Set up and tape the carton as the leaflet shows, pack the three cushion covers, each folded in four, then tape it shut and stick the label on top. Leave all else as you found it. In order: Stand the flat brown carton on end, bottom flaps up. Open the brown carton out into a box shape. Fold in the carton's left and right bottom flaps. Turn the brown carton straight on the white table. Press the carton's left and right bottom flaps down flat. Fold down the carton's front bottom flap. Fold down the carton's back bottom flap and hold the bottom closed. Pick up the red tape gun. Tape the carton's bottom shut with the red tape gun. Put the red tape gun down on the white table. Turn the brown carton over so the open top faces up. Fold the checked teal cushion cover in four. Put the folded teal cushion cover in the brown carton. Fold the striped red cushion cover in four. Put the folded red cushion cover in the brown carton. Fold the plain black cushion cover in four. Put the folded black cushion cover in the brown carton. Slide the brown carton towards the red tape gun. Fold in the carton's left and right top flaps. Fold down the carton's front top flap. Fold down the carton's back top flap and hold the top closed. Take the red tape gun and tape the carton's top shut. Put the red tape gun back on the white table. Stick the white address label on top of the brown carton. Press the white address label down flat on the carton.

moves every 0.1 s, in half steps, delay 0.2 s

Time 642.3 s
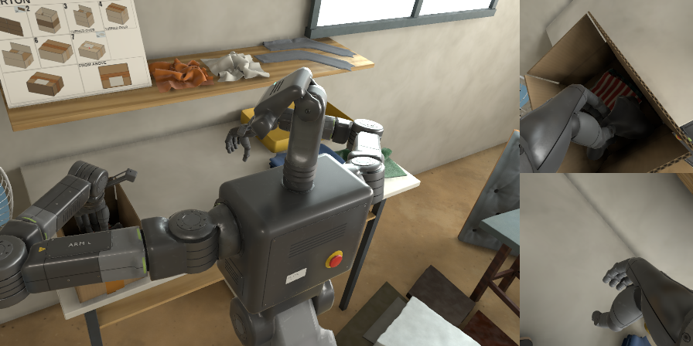C537 R504717565500600500426500567053t515513624i521581625m504581625r488582622l472584609e600670534 L420717456523593470549463421002t515464624i521447624m504449625r488453621l472412610e406656373

hold
L500498500
L496502509
L489506518500500498500
L486508523
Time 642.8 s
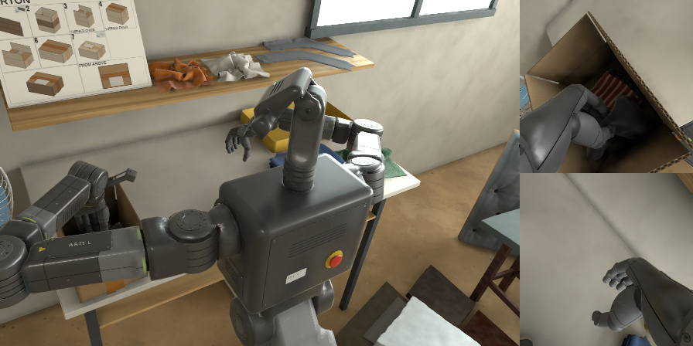C537 R504717565500600500426500567053t515513624i521581625m504581625r488582622l472584609e600670534 L420717456523593470549463421002t515464624i521447624m504449625r488453621l472412610e406656373

L486508525
L488508523502500500500
L487508521
L487510521502498502500
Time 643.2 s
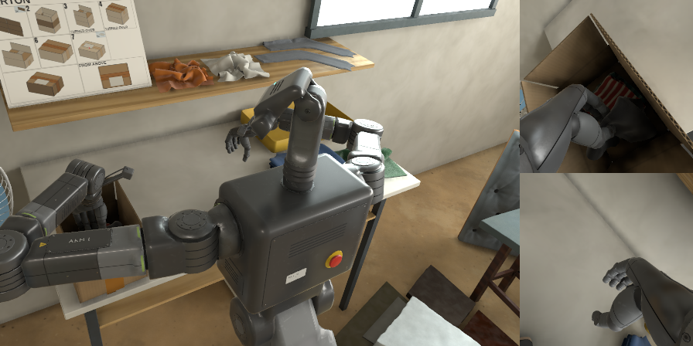C537 R504717565500600500426500567053t515513624i521581625m504581625r488582622l472584609e600670534 L417719461524592470549462421002t515464624i521447624m504449625r488453621l472412610e405656378

L487512521504498501500
L489512520505500503500
L489512520507500505500
L489514520507500505500
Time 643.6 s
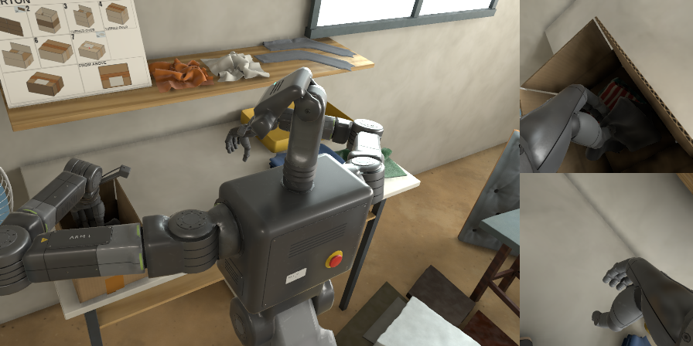C537 R504717565500600500426500567053t515513624i521581625m504581625r488582622l472584609e600670534 L414722466524593472549464421002t515464624i521447624m504449625r488453621l472412610e404658382

L491514518507500505500
L496506509
hold
hold
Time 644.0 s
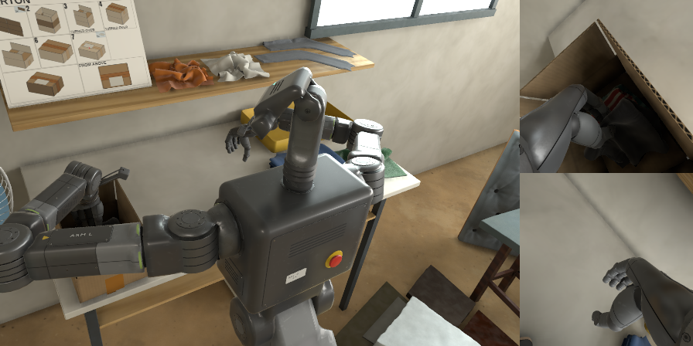C537 R504717565500600500426500567053t515513624i521581625m504581625r488582622l472584609e600670534 L412725470521595477550469419002t515464624i521447624m504449625r488453621l472412610e404659384

hold
hold
L500498500
hold
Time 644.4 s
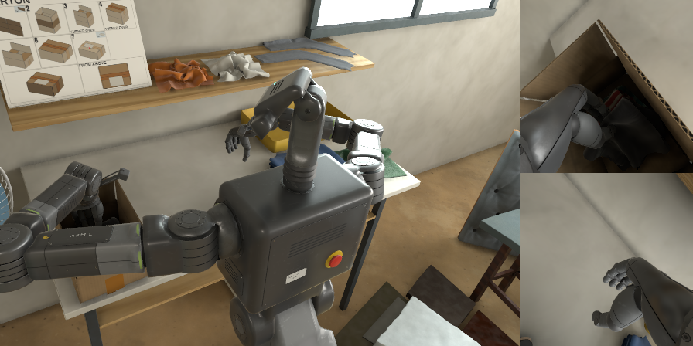C537 R504717565500600500426500567053t515513624i521581625m504581625r488582622l472584609e600670534 L412725470521595477550469419002t515464624i521447624m504449625r488453621l472412610e404659384

L500500500
L497504507504500501500
L494510511509500503500
L490516514511500504500
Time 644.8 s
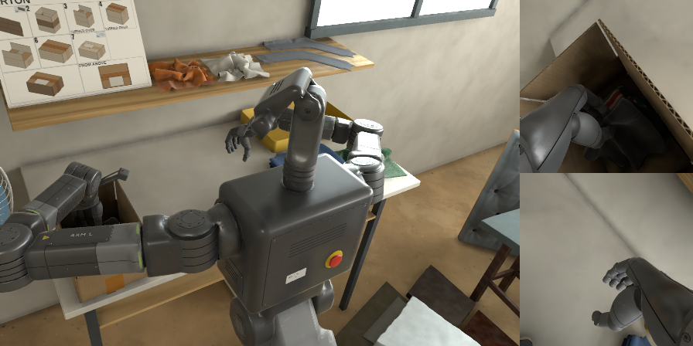C537 R504717565500600500426500567053t515513624i521581625m504581625r488582622l472584609e600670534 L411725470521595477550470419002t515464624i521447624m504449625r488453621l472412610e404659384

L490518512511500504500
L490518510511500506500
L491520508511498506500
L494522503511498506500
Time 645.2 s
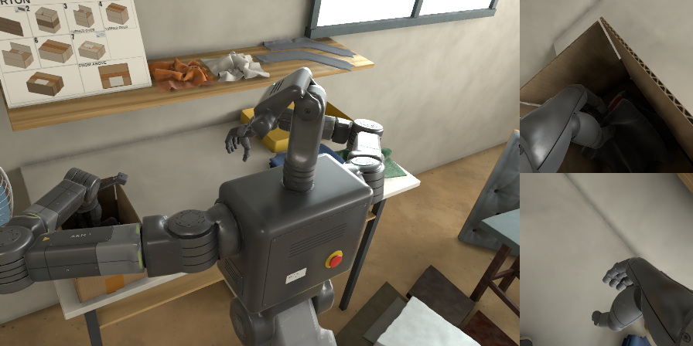C537 R504717565500600500426500567053t515513624i521581625m504581625r488582622l472584609e600670534 L408730474517597485551478417002t515464623i521447624m504449625r488453621l472412610e404661383

L496522501509500506500
L498512500507500505500
hold
hold
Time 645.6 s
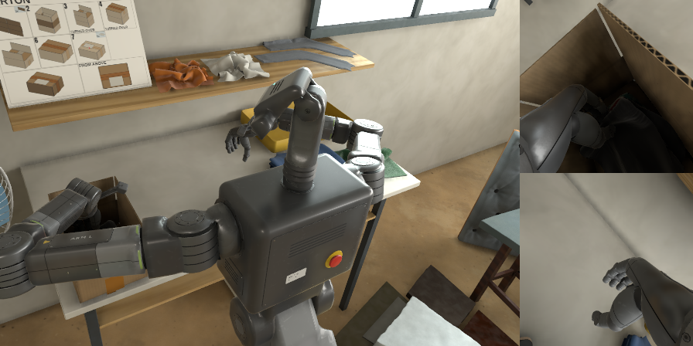C537 R504717565500600500426500567053t515513624i521581625m504581625r488582622l472584609e600670534 L407734475514599492552486416002t515464623i521447624m504449625r488453621l472412610e404662382

hold
L502496500t502487495i500506498m500503498r499497501l501500500
L502494500t501499499i500495501m500492500r499489502l500504501
Lt500511500i500485501m500482500r499481501l501511501
Lt500515502i500483501m500486500r500479500l501512500
Lt499514501i500487500m500487500r500487499
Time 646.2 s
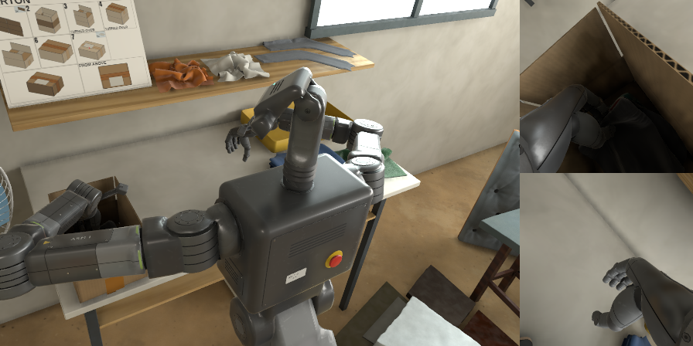C537 R504717565500600500426500567053t515513624i521581625m504581625r488582622l472584609e600670534 L407734475514599492552486416003t515463623i521445625m504446625r487449622l472413610e404662382

Lt500507501i500494500m500494500r501493499l499501499
Lt500502500l500501499
hold
hold
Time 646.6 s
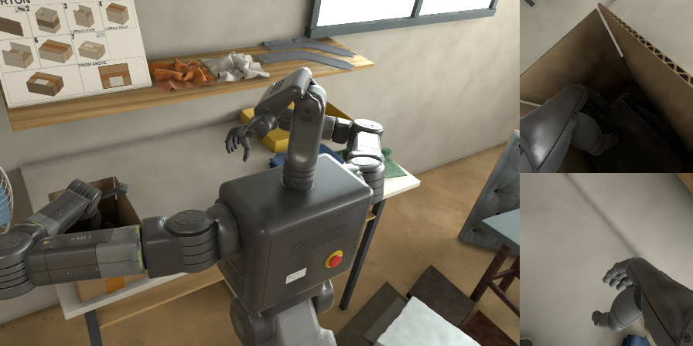C537 R504717565500600500426500567053t515513624i521581625m504581625r488582622l472584609e600670534 L407734475514599492552486416036t515479625i521428625m504428625r487428622l472424610e404662382

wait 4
L502490500
L500482500500500502500e500490498
L500472500e499486496
L502466500502500502500
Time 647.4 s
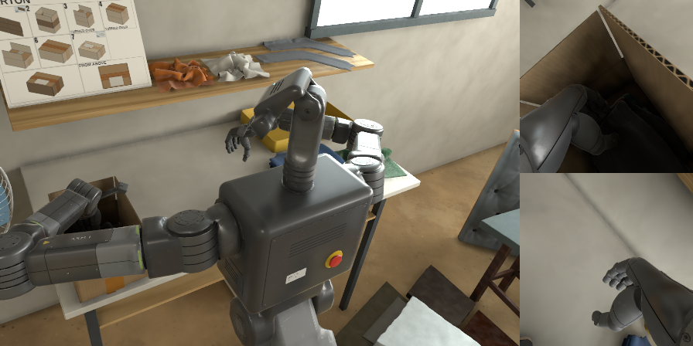C537 R504717565500600500426500567053t515513624i521581625m504581625r488582622l472584609e600670534 L407732475513599492552487416036t515479624i521428625m504428625r488428622l473426609e404661382

L506464497504500501500
L505462495505500503500
L508464490505500503500
L510466488505500503500
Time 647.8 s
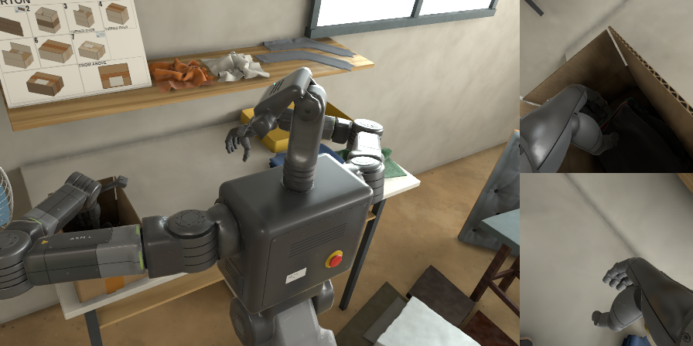C537 R504717565500600500426500567053t515513624i521581625m504581625r488582622l472584609e600670534 L407725475512599495553489416036t515479624i521428625m504428625r488428622l473426609e405659379

L510472488
L509480492502500502500
L507488495
hold
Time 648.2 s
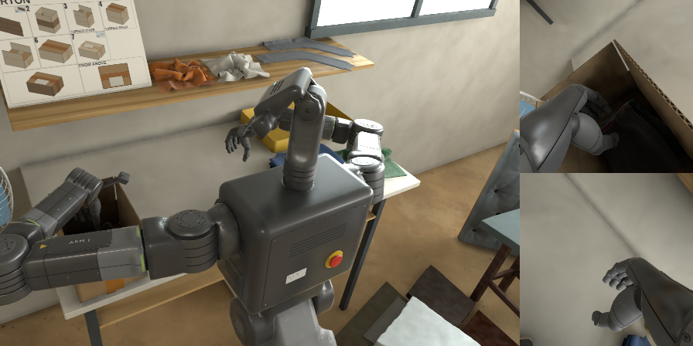C537 R504717565500600500426500567053t515513624i521581625m504581625r488582622l472584609e600670534 L409720473510599497553492415036t515479624i521428625m504428625r488428622l473426609e406658376

L502498500
hold
Lt500496500i500503500m500503500r500503500l500503500
L505502493498502498500t500491500i500508500m500508500r500508500l500508500
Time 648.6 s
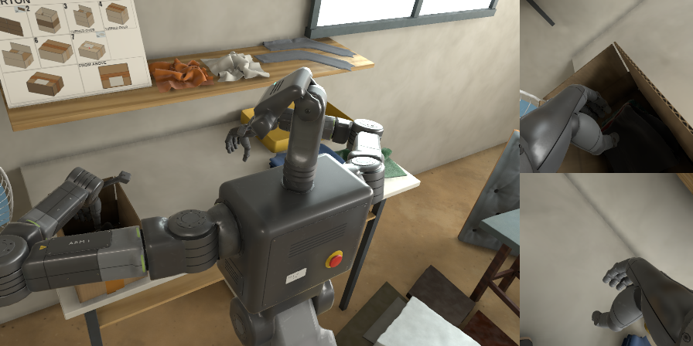C537 R504717565500600500426500567053t515513624i521581625m504581625r488582622l472584609e600670534 L409719473510599498553493416036t515479624i521428625m504428625r488428622l473426609e406658375

L506504487495500497500t500498500i500501500m500501500r500505500l500505500
L509506480493500493500t501492498i500504499m500502499r500505500l500505500
L510510476490500492500t500496500i500505500m500505500r500503500l500503500
L509512474488500492500t500497500i500504500m500504500r500504500l500504500
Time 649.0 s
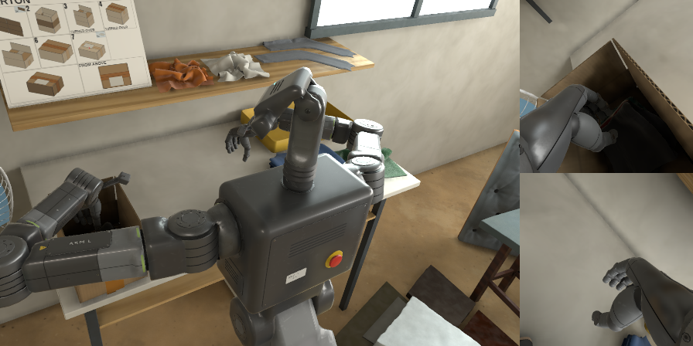C537 R504717565500600500426500567053t515513624i521581625m504581625r488582622l472584609e600670534 L410721470513599494552489416026t515472624i521432625m504432625r488434622l472432609e406658375

L510512476488500492500t499499500i500504500m500504500
L512512475488500492500t500496499m500501499
L511512474490500492500t501489497i500506498m500503499
L509514474491500494500t500502500i500499500m500499500
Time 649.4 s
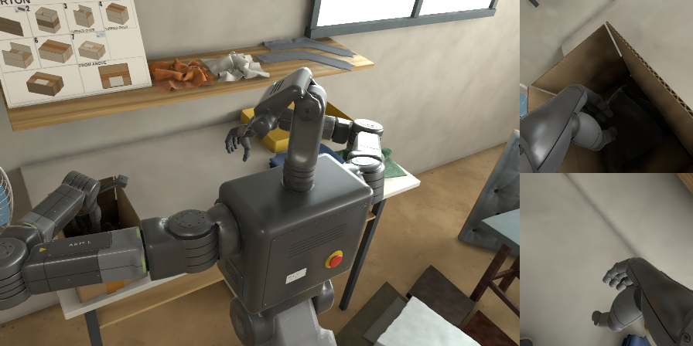C537 R504717565500600500426500567053t515513624i521581625m504581625r488582622l472584609e600670534 L412724465519597486551478417016t515468624i521438625m504437625r488438622l472436609e406658373

L509514474489500494500t500497499i500502499m500501500
L510514476489500494500t499505502i500498501m500500501
L510516476491500494500t500499500i500500501
L510518476491500494500t501492498i500504499m500502499
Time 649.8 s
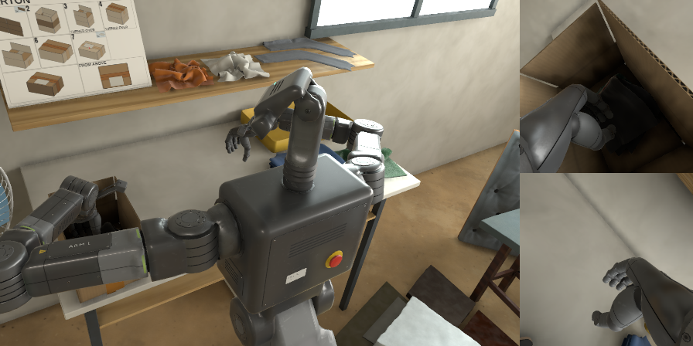C537 R504717565500600500426500567053t515513624i521581625m504581625r488582622l472584609e600670534 L414727460523595480550471419011t515464623i521440624m504438625r488438622l472436609e407658372

L510516476491500494500t500500501i500499500m500501500
L509512480491500496500t500505502i500498501
L506508487
L505504493498500498500
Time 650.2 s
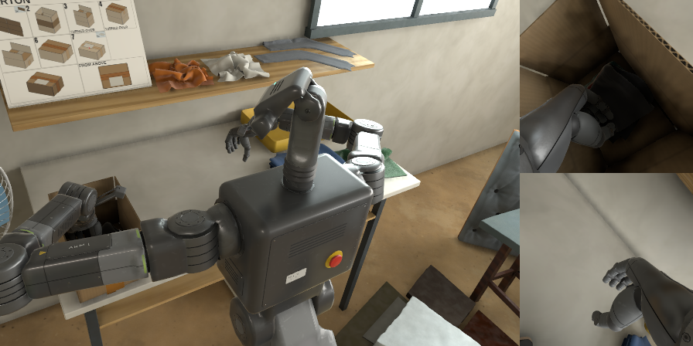C537 R504717565500600500426500567053t515513624i521581625m504581625r488582622l472584609e600670534 L416731454527592473549462421011t515465624i521439625m504439625r488438622l472436609e407658371

hold
hold
hold
L500504500
L498512498
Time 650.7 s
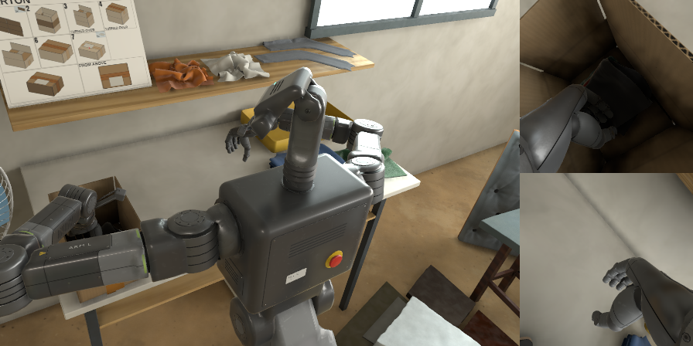C537 R504717565500600500426500567053t515513624i521581625m504581625r488582622l472584609e600670534 L416731453528592472548461422015t515468625i521438626m504439625r488438622l472436609e407658371

L499518496
L500516498
L502516498
L502516498
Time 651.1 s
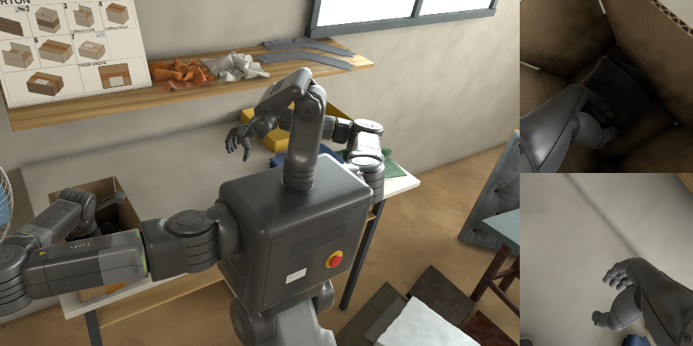C537 R504717565500600500426500567053t515513624i521581625m504581625r488582622l472584609e600670534 L415735453528592472548461422015t515468625i521438626m504439625r488438622l472436609e407659371

L502518498
L502516500
L504510499
hold
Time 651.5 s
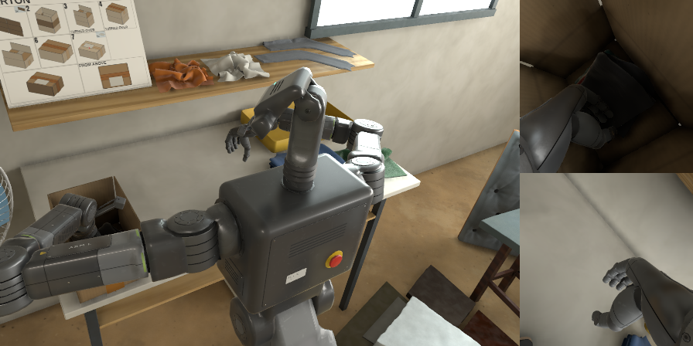C537 R504717565500600500426500567053t515513624i521581625m504581625r488582622l472584609e600670534 L415738453528592472548461422014t515468625i521438626m504439625r488438622l472436609e407660372

hold
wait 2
L506498501500498500500
L511498502500494500500m500499501
L515498503498494500500
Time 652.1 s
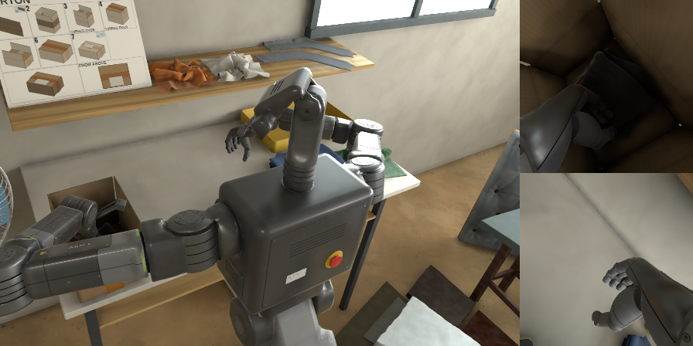C537 R504717565500600500426500567053t515513624i521581625m504581625r488582622l472584609e600670534 L416739453528592472549461422014t515468625i521439626m504439625r488438622l472436609e407660372

L515498505498494500500
L515498505500494498500
L515498503500494498500m499500500
L515498503498494500500
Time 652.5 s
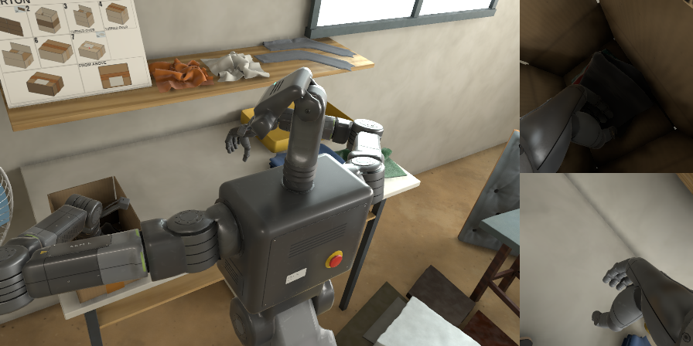C537 R504717565500600500426500567053t515513624i521581625m504581625r488582622l472584609e600670534 L418739453529591472552460424015t515468625i521439626m504438626r488438622l472436609e407661373

L513498504498496500500m500500499e496494511
L509498503500498500500
hold
hold
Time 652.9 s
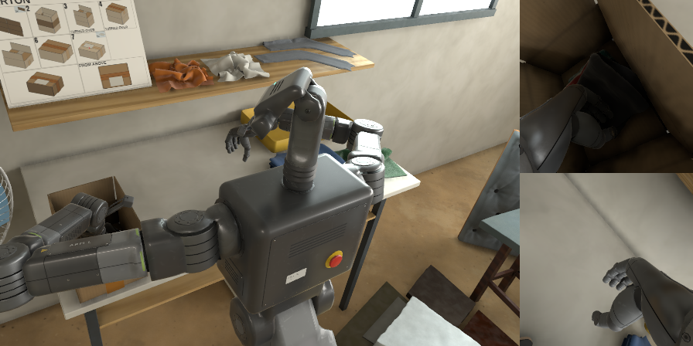C537 R504717565500600500426500567053t515513624i521581625m504581625r488582622l472584609e600670534 L421739454531591473554459427015t515468625i521439626m504439625r488438622l472436609e406660375

hold
hold
L502486500
L502476502
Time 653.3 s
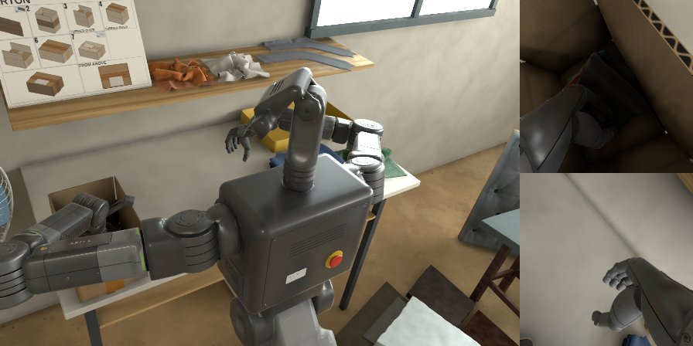C537 R504717565500600500426500567053t515513624i521581625m504581625r488582622l472584609e600670534 L421739454531591473555460427015t515468625i521438626m504439625r488438622l472436609e406660375

L501470504502502502500
L498472502505502503500
L497472505505502503500
L497472507505502503500
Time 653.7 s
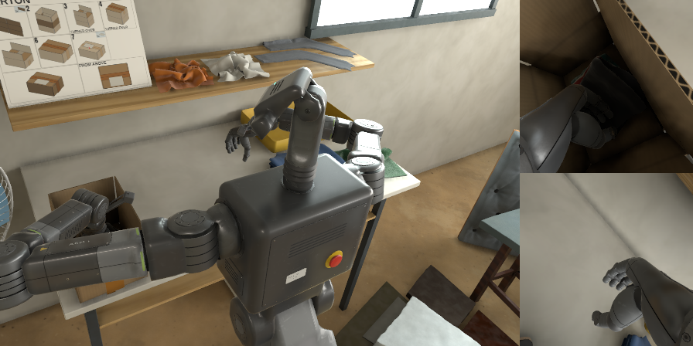C537 R504717565500600500426500567053t515513624i521581625m504581625r488582622l472584609e600670534 L421736455531591473554460426015t515468625i521438626m504439625r488438622l472436609e406659374

L496472509507502503500
L496474509507502505500
L494476511509502506500
L492478514509502506500
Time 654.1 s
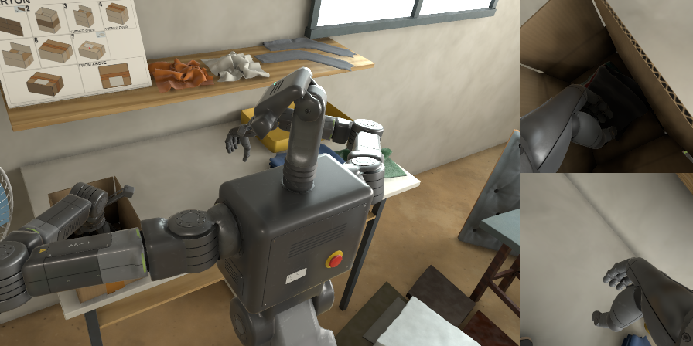C537 R504717565500600500426500567053t515513624i521581625m504581625r488582622l472584609e600670534 L420730456528593477554465424015t515468625i521438626m504439625r488438622l472436609e407658372

L493478516511504506500
L493480516511504504500
L496488509507502503500
hold
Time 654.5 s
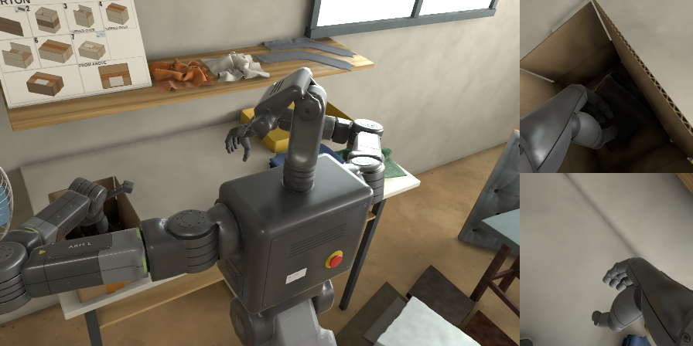C537 R504717565500600500426500567053t515513624i521581625m504581625r488582622l472584609e600670534 L418726460523596483554472420015t515468625i521438626m504439625r488438622l472436609e407658371

hold
L502498500
L502498502502498500500t500502500i500498500m500498501r500498500l500498500
L503498506506498501500t500508500i500492500m500492501r500492500l500492500
L508498511509498504500t500513500i500487500m500487500r500490500l500488500
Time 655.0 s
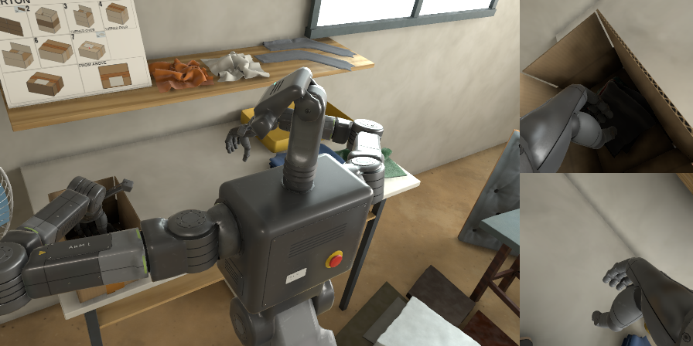C537 R504717565500600500426500567053t515513624i521581625m504581625r488582622l472584609e600670534 L417724461522596486554476419015t515468625i521438626m504438625r488438622l472436609e407657371

L510498512511498504500t500516500i500484500m500485500r500484500l500487500
L513498514511498502500t500517500i500483500m500484500r500484500l500483500
L510498512509498503500t500518500i500483500m500483500r500482500l500483498
L511498514509498503500t500515500i500486500m500485500r500485500l500486497
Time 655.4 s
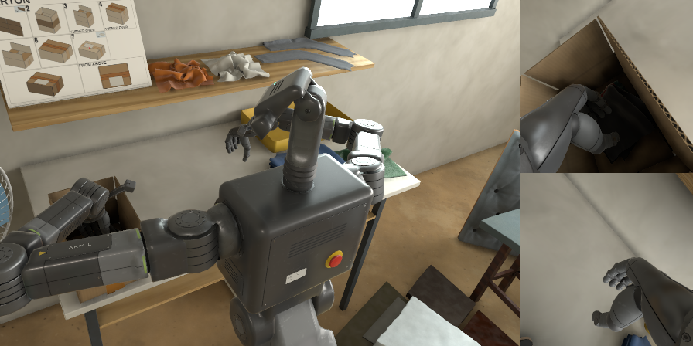C537 R504717565500600500426500567053t515513624i521581625m504581625r488582622l472584609e600670534 L418724464521598492555482419046t515483625i521422626m504423626r488423622l472421609e407658371

L511498514509500503500l500493498
L512498512509500503500
L512500512509498503500
L512500512509498503500
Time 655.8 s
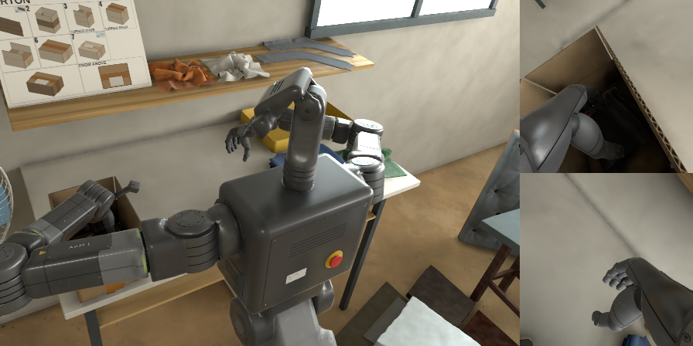C537 R504717565500600500426500567053t515513624i521581625m504581625r488582622l472584609e600670534 L420725467519598499556488418080t515501625i521406626m504406626r488406622l472404607e407658372

L512500512507500503500
L515498514507500503500
L515498514506500501500
L512500512506500501500
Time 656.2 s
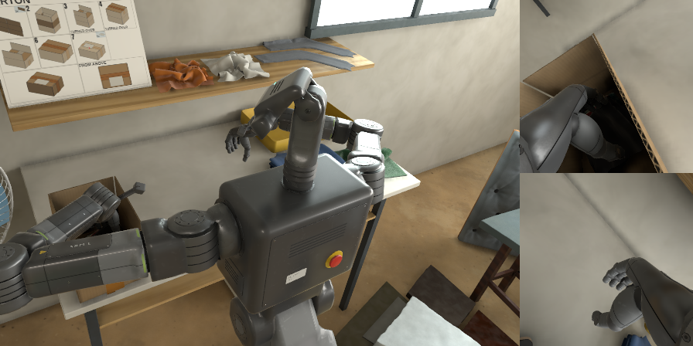C537 R504717565500600500426500567053t515513624i521581625m504581625r488582622l472584609e600670534 L423725470517598504557494418081t515501625i521406626m504406626r488405622l472405607e407659373

L512500512506500501500
L514500512504500501500
L514500512504500501500
L512500510504500501500
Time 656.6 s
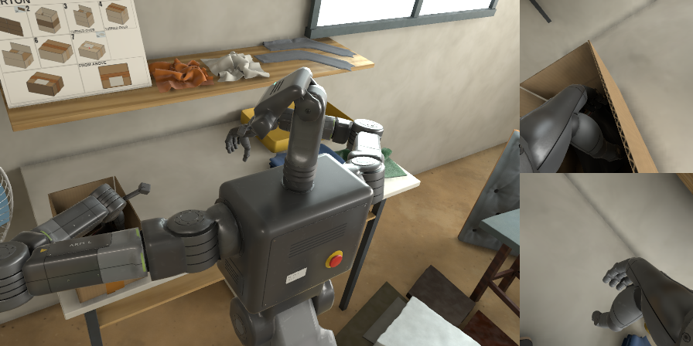C537 R504717565500600500426500567053t515513624i521581625m504581625r488582622l472584609e600670534 L425725473517598509557498418081t515501625i521406626m504406626r488405622l472405607e406660375

hold
L504498501
hold
hold
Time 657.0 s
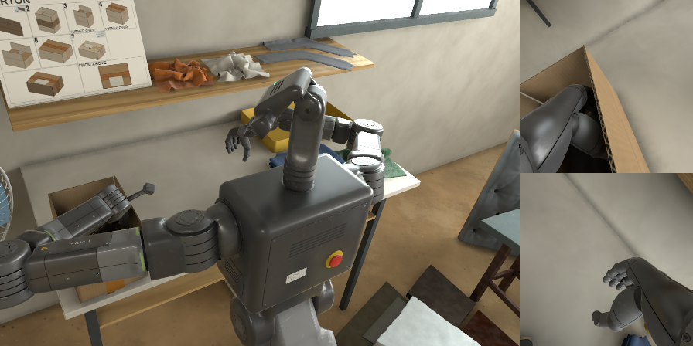C537 R504717565500600500426500567053t515513624i521581625m504581625r488582622l472584609e600670534 L427725475516598511557500418081t515501625i521406626m504406626r488405622l472405607e406661376

L509498503
L516498507
L523498514
L528498517
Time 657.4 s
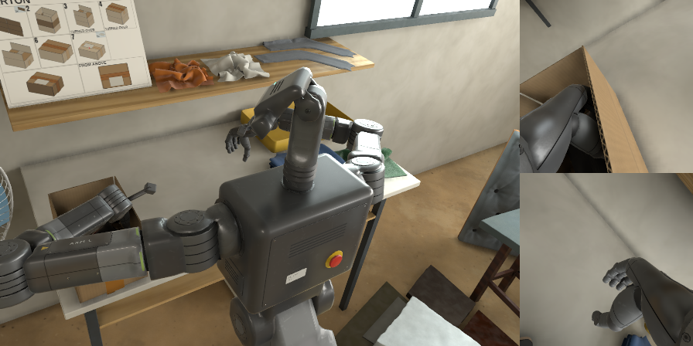C537 R504717565500600500426500567053t515513624i521581625m504581625r488582622l472584609e600670534 L428725475516598511557500418081t515501625i521406626m504406626r488405622l472405607e406661377

L530498519i500499500e492500534
L530498519t500492501i500503501m500502500e494504536
L530498519t501484501i500507501m500504500e496510535
L532498519t501481500i500509500m500505499e496510535
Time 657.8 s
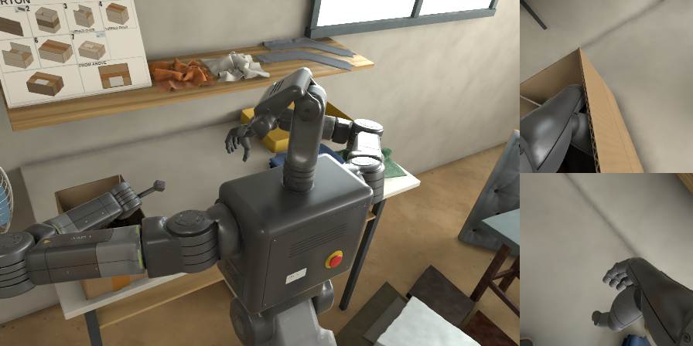C537 R504717565500600500426500567053t515513624i521581625m504581625r488582622l472584609e600670534 L434725479516598511557500418079t515499625i521406626m504406626r488405622l472405607e404663385

L532498519i500507500e497508537
L530498519t500497500i500502500m500501500e496506535
L530498519t500506500i500498500m500498501
L530496521t500510500i500496500
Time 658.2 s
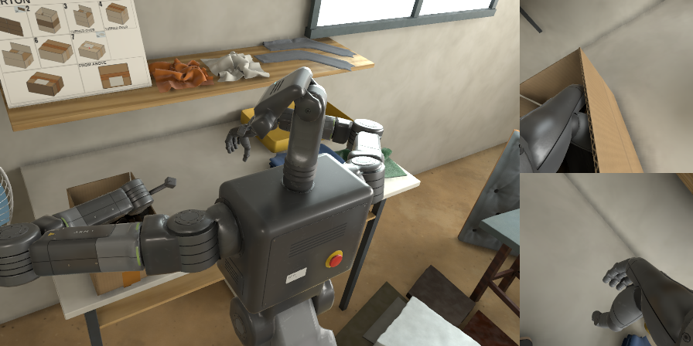C537 R504717565500600500426500567053t515513624i521581625m504581625r488582622l472584609e600670534 L440726483516598511557499418055t515482625i520414627m504411625r488405622l472405607e403665393

L530498519500502502500t500510499i501495499m500498500
L530498519t500508499i501496499
L530498519t500506500m500498500
L530498519t500504500i500497500
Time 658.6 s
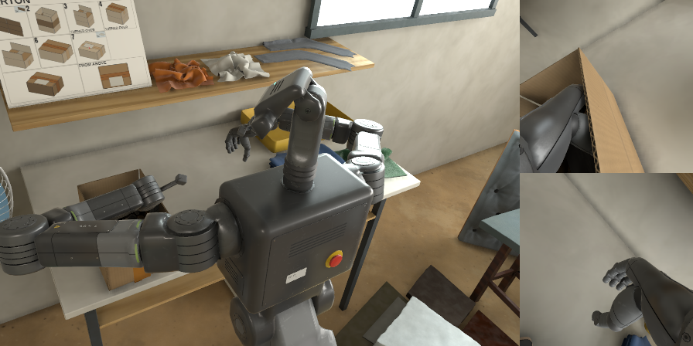C537 R504717565500600500426500567053t515513624i521581625m504581625r488582622l472584609e600670534 L447726488515598511557500418070t515493625i521410626m504408626r488405622l472405607e404667401

L530498519t500503500
L532498519
L532498519t500502500
L530498519e505502538
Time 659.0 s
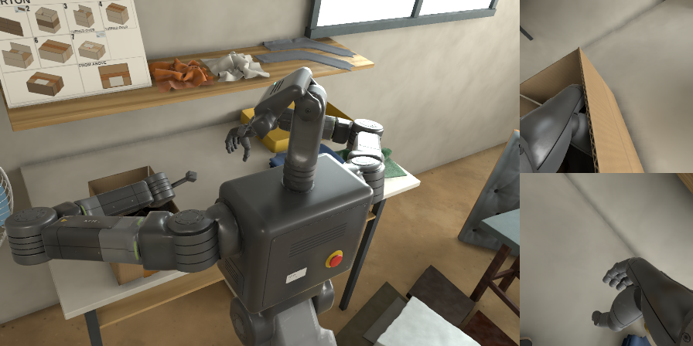C537 R504717565500600500426500567053t515513624i521581625m504581625r488582622l472584609e600670534 L453725492515598511557500418076t515498625i521407626m504407626r488405622l472405607e405669409

L530498517
L530498517
L530498517502502500500t501498500i500501500
L530498519t501497500
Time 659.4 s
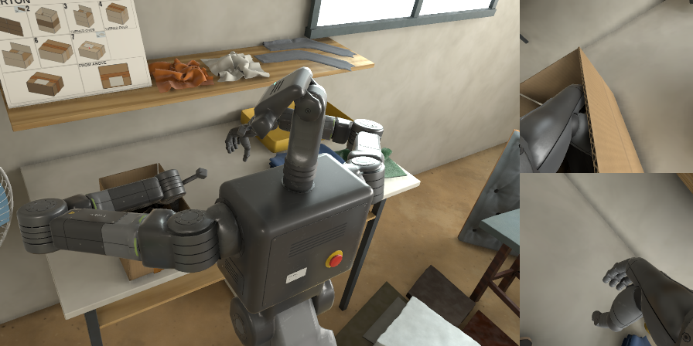C537 R504717565500600500426500567053t515513624i521581625m504581625r488582622l472584609e600670534 L458725496515598510556500417077t514499625i521407626m504407626r488405622l472405607e406670416

L530498519
L530498519t501500500
L530498517t500501500i501499500
L530498517t500502500e515500538
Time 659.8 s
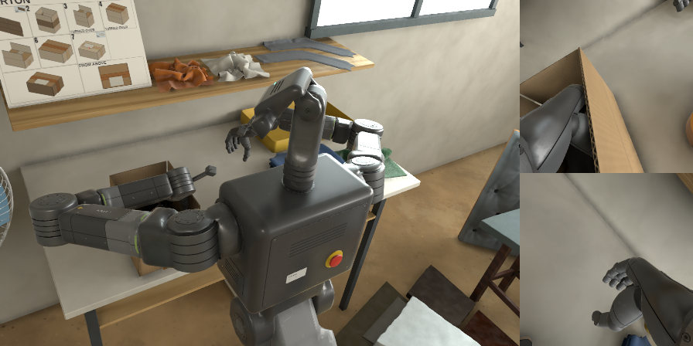C537 R504717565500600500426500567053t515513624i521581625m504581625r488582622l472584609e600670534 L464725500516598511556500417074t515496625i520408626m504407626r488405622l472405607e409672423

L525498514
L518496511t500502500
hold
L504498499
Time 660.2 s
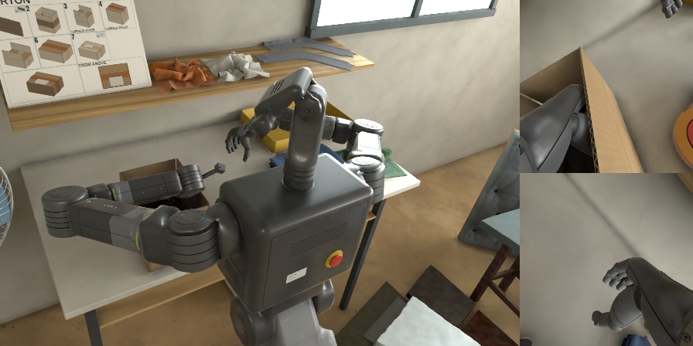C537 R504717565500600500426500567053t515513624i521581625m504581625r488582622l472584609e600670534 L470726504516598511556500417076t515498625i521407626m504407626r488405622l472405607e412672430

hold
Lt501498500
L500498498i500501500
hold
L498498498
L497498496t500501500
Li500499500
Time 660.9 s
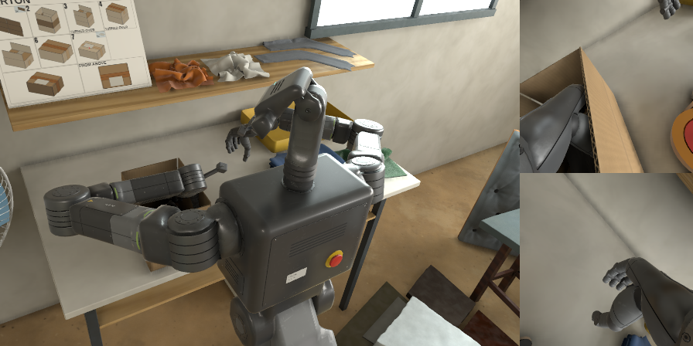C537 R504717565500600500426500567053t515513624i521581625m504581625r488582622l472584609e600670534 L471725504516598511556500417076t515497625i521407626m504407626r488405622l472405607e413673432

Lt500503500i500498500m500499500
hold
hold
R493482495500502500500t500495500i500506500m500506500r500506500l500505500 L495484495498500500500t500507500i500494500m500494500r500494500l500495498
R486464490500506500500t500489500i500511500m500511500r500511500l501507499 L490468488496500503500t500512498i500492499m500488499r500491500l500492496
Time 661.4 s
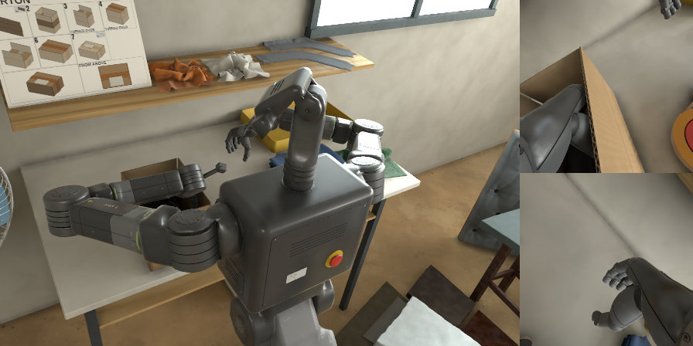C537 R504717565500600500426500567053t515513624i521581625m504581625r488582622l472584609e600670534 L470725504516598511556500417080t515500625i521406626m504406626r488405622l472405607e412673431

R473446487500510500500t500484500i500515500m500515500r500515500l501510497 L481446483497502507500i500492499r500492500l500492496
R466438482500512498500t501483500i500515500m500516500r500515500l500512495 L476430478496504509500i500494499m500494500r500494500
R460436479497514494500t501486498i500511499m500514500r500513500l499512495e446468514 L473422476494510509500e484442480
R457442477495514493500i500507498l499509496e439466513 L473422476494516509500e483440473
